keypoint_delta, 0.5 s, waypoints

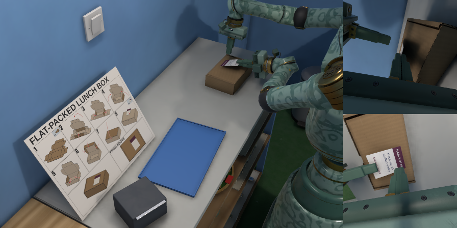R 252 856 1454, -10 99 -11, -84 -3 54, 0. L 296 885 1404, -82 24 52, 20 97 -13, 0. Base. Camera 971, 0 64 77, 100 0 0

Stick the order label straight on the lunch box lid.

R483546474514502516506501521 L503508497501497503502506502 B500500500
